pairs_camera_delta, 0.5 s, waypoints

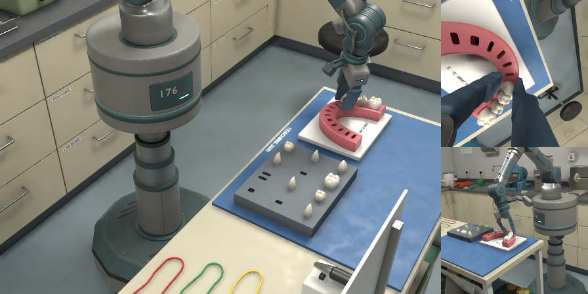R 323 -132 1504, -4 60 80, -15 -79 59, 25. Base. Camera 1767, 0 -79 -61

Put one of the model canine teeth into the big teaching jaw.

position x=+0 y=-13 z=-10 rotation rx=+0.2 ry=-0.5 rz=-0.1 | base forward=+0 left=+0 turn_left=+0.0
